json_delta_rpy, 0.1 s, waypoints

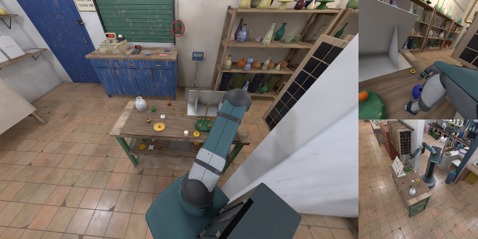R 326 -588 111, 43 -9 -90, -14 -99 3, 46, tips 15 5 124, 15 89 126, 7 43 74. Base. Head -37 46. Camera 4 124 854, 56 -42 -72, -60 -80 0

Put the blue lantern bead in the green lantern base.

{"arm": {"position": {"x": -48.2, "y": -22.1, "z": -26.2}, "rotation": {"roll": 1.3, "pitch": -4.1, "yaw": -8.9}, "thumb": {"thumb_x": -0.1, "thumb_y": 0.1, "thumb_z": 0.0}, "index": {"index_x": -0.7, "index_y": -0.5, "index_z": 0.2}, "middle": {"middle_x": 0.0, "middle_y": 0.0, "middle_z": -0.1}}, "base": {"forward": -0.9, "left": 0.0, "turn_left": 0.0}, "head": {"pan": 0.5, "tilt": 0.2}}
